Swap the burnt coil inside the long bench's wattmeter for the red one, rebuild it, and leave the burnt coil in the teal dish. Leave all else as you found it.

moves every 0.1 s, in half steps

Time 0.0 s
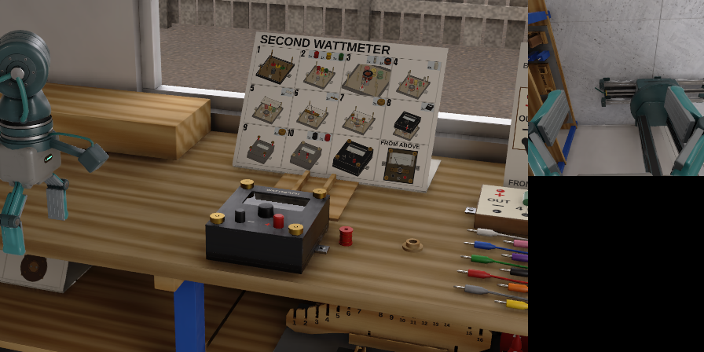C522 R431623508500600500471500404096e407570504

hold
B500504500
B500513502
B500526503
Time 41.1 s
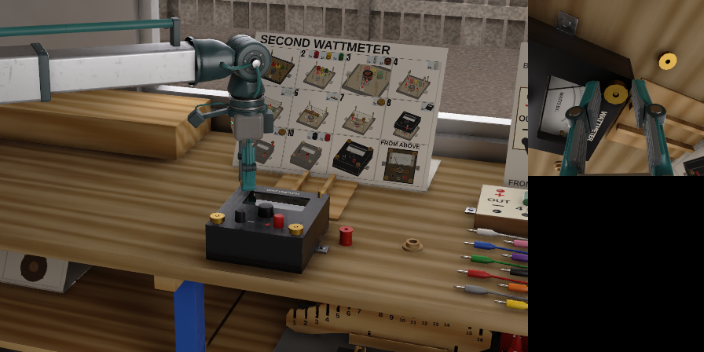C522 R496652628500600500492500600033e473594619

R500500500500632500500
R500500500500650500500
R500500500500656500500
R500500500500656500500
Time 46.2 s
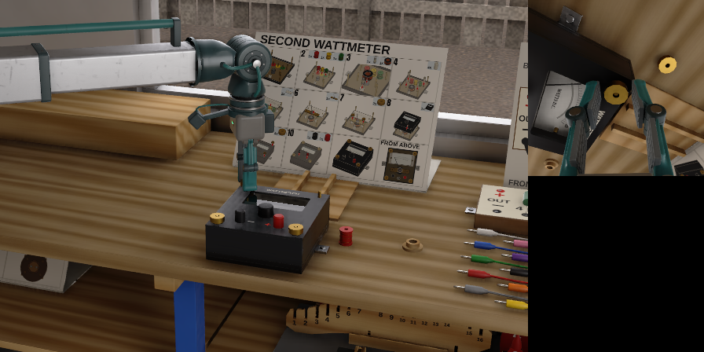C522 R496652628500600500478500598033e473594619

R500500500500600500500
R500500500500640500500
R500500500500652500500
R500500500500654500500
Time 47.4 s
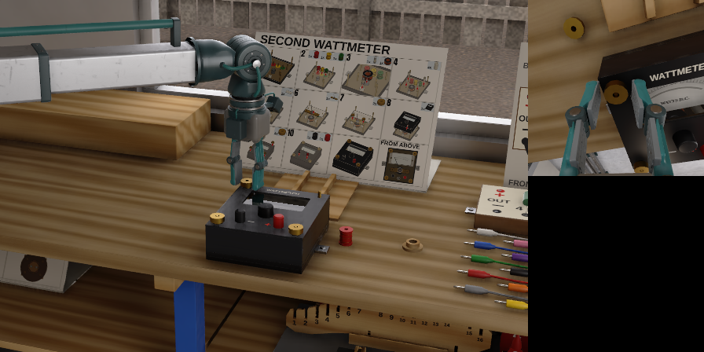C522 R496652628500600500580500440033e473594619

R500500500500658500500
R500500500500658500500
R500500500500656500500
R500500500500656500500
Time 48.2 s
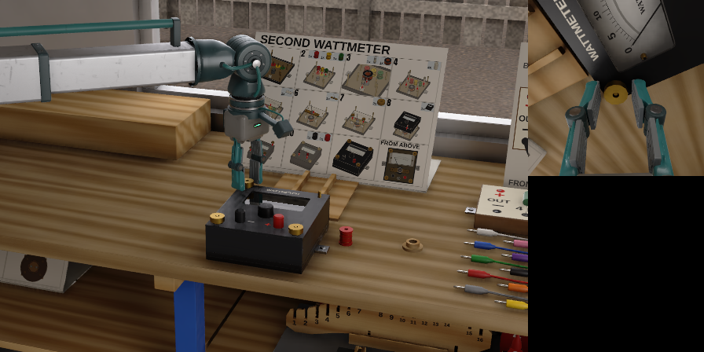C522 R496652628500600500431500428033e473594619

R500500500500558500500
R500500500500478500500
R500500500500412500500
R500500500500368500500
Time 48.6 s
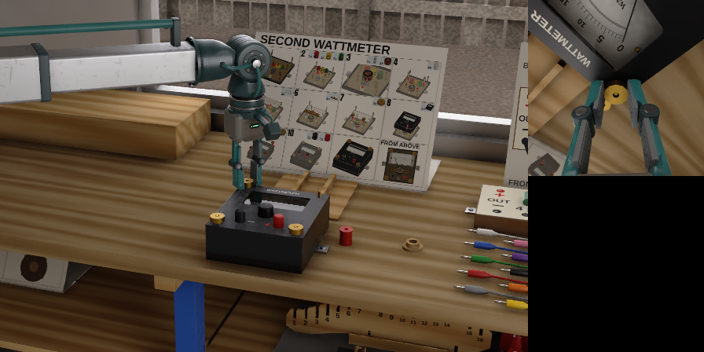C522 R496652628500600500420500440024e473594619

R500500500500350500500
R500500500500344500500
R500500500500344500500
R500500500499344501500
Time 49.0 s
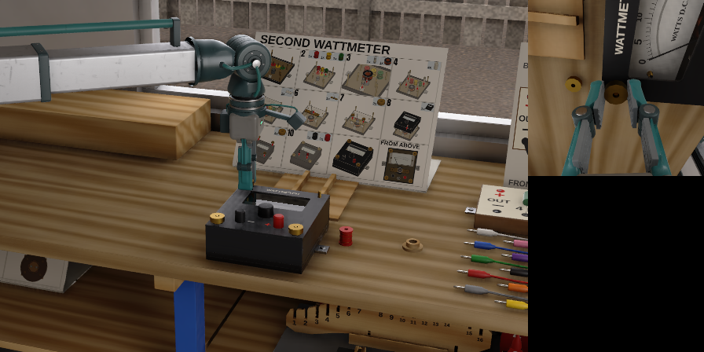C522 R496652628500600500494500400024e473594619

R500500500499344501500
R500500500499344501500
R500500500500344500500
R500500500500344500500
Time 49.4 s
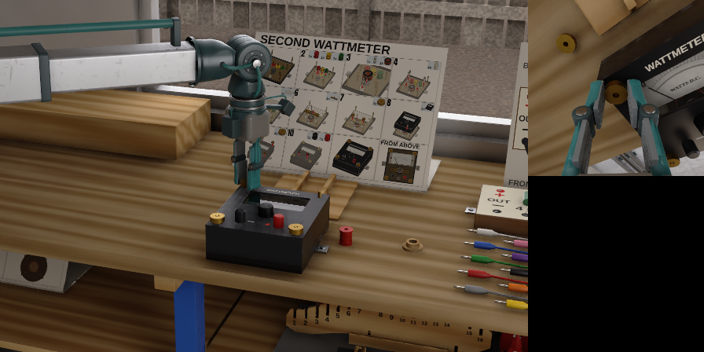C522 R496652628500600500574500433024e473594619

R500500500500342500500
R500500500500342500500
R500500500500342500500
R500500500500344500500
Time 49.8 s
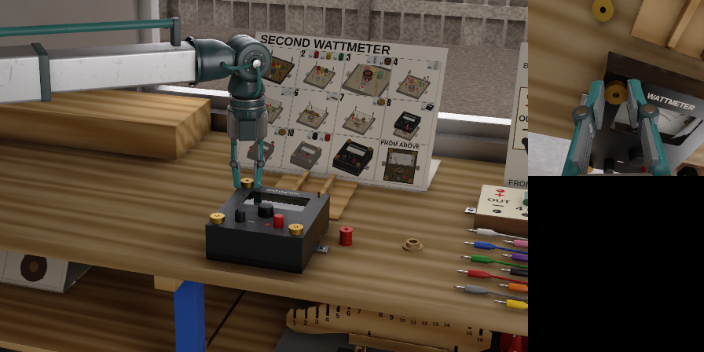C522 R496652628500600500599500516024e473594619

R500500500500344500500
R500500500500344500500
R500500500500344500500
R500500500500344500500
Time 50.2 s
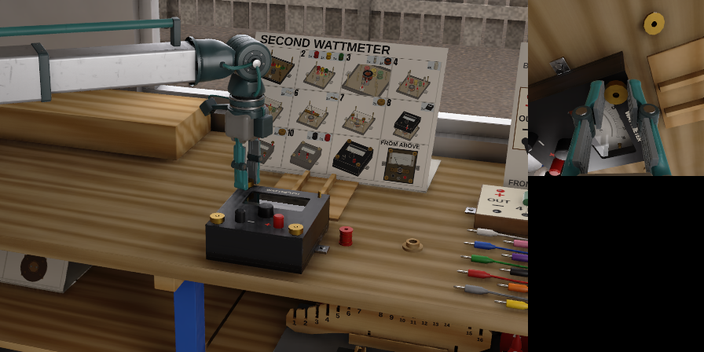C522 R496652628500600500549500587024e473594619

R500500500500350500500
R500496500500388500500
R500492500500434500500
hold
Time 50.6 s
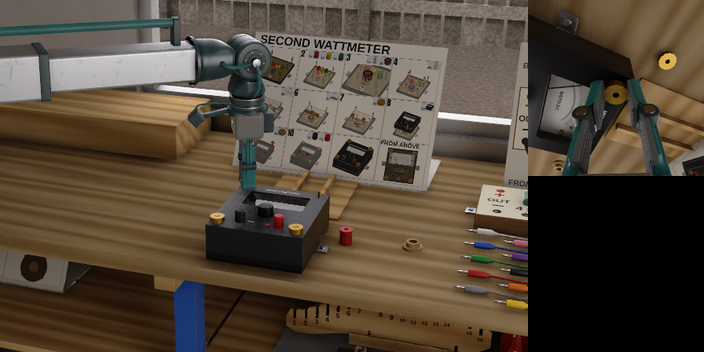C522 R496651628500600500482500598024e473594619

hold
R500498500500498500500
hold
hold
R500484500500540500500
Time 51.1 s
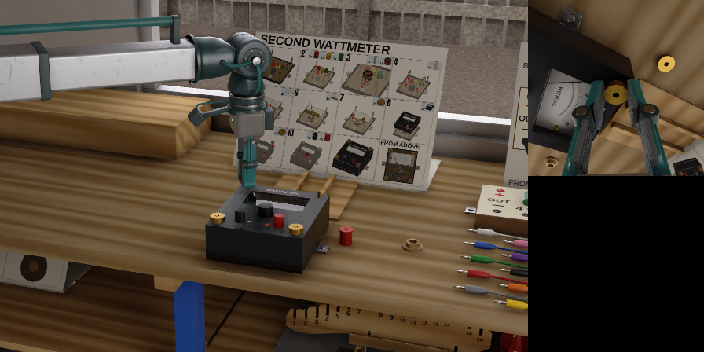C522 R496650628500600500478500598024e473593619

R499470501500580500500
R490462504500612500500
R477468508500622500500
R460486513500624500500
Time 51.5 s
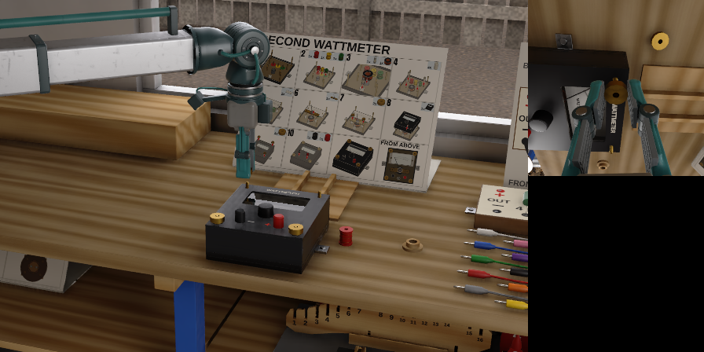C522 R495645629500600500530500595024e472589619

R446506519500624500500
R440530519500624500500
R442550520500624500500
R452566516499624501500
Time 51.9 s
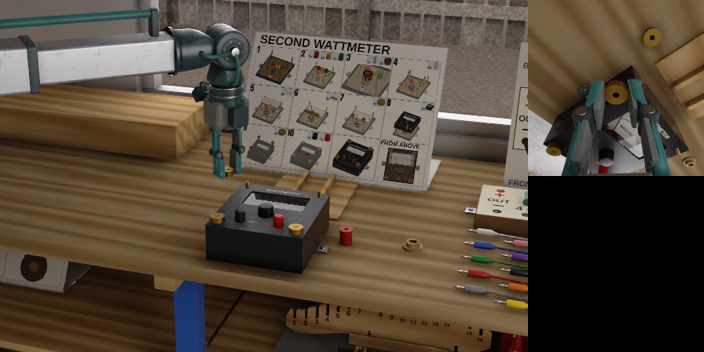C522 R486649632500600500585500553024e463592621

R464572512500624500500
R479572507500626500500
R487568504500626500500
R494558503500626500500
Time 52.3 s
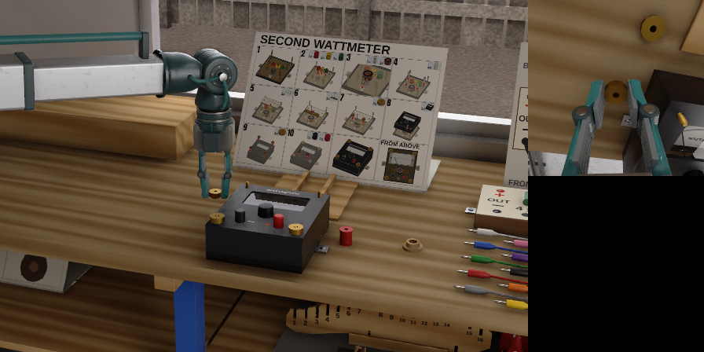C522 R481659633500600500600500493024e459602623

R496548501500618500500
R497538500500584500500
R500530500500546500510
R500520500500518500509
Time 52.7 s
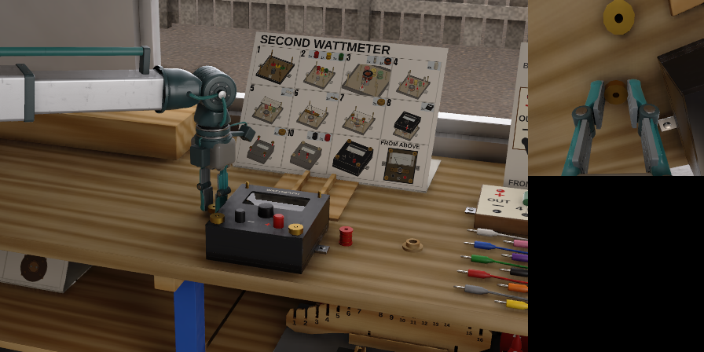C522 R481668633500600500576500436024e458609623

hold
hold
hold
hold
R500484500500542500500
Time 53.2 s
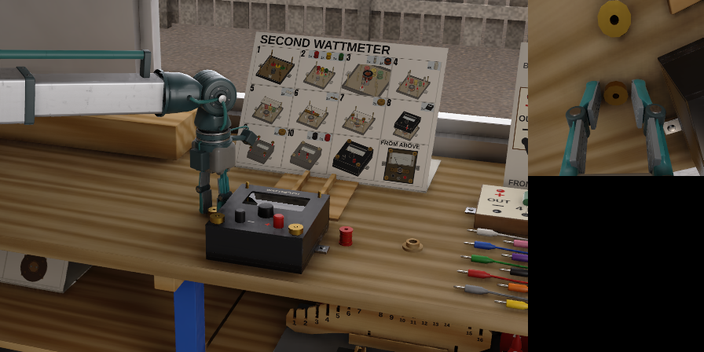C522 R481669633500600500575500434033e458610623

R500468497500586500500
R502446493500622500500
R502432484500632500496
R502422470500636500500
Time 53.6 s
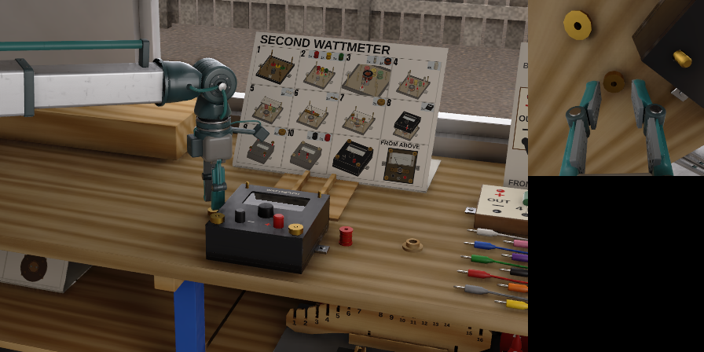C522 R481662632500600500528500404033e459603622

R504416455499636499500
R505420436499638499500
R507430421500638500500
R507446410500636500500
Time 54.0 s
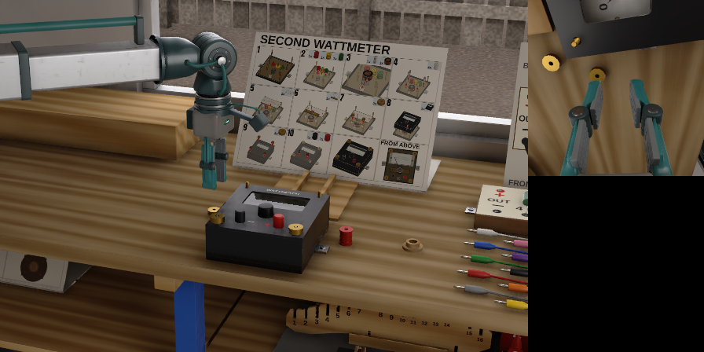C522 R482649623500600500451500413029e459592614

R509458400500636500500
R508472395500636500500
R508482393499636499500
R508492395499636499500
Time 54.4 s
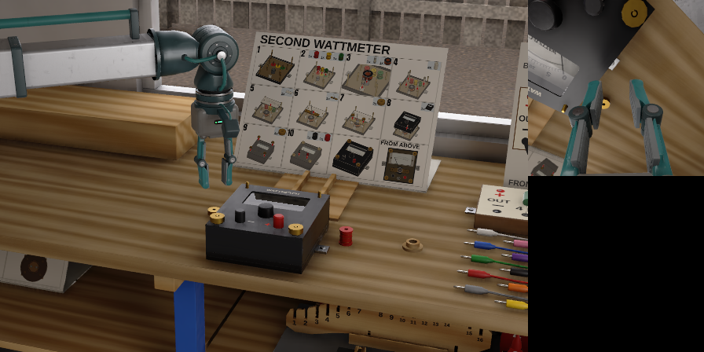C522 R483643606500600500404500472029e460586598

R509502403499636499500
R507518421500638500500
R505532445500638500500
R502540470500636500500
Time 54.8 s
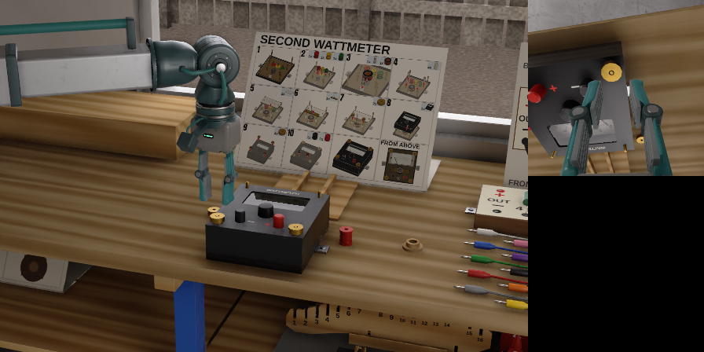C522 R484645592500600500413500549029e460588586

R500542489499628499500
R500536497499592499500
R499526499500552500500
R500514500
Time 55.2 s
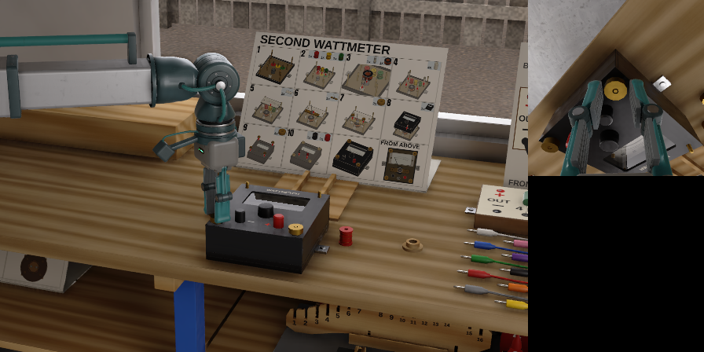C522 R484651591500600500454500589029e460593585

hold
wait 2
R500500500500500500484
hold
hold
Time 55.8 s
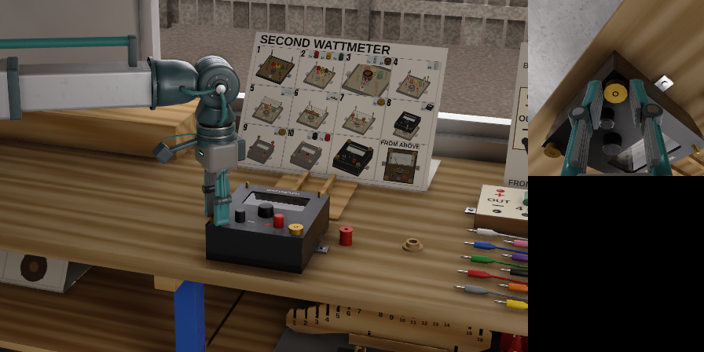C522 R484652591500600500456500590029e460594585

hold
hold
hold
hold
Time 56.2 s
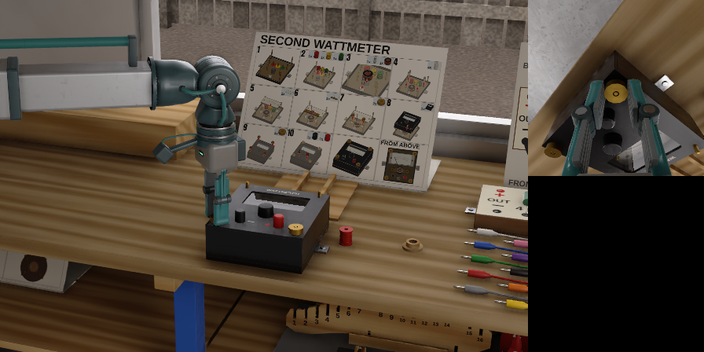C522 R484652590500600500456500590024e460594584

hold
R500500500500490500500
R500500500500450500500
R500500500500400500500
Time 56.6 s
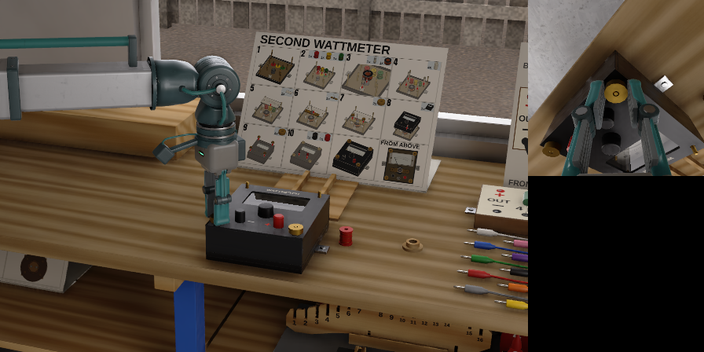C522 R484652590500600500451500587024e460594584

R500500500500364500500
R500500500500348500500
R500500500500344500500
R500500500500344500500
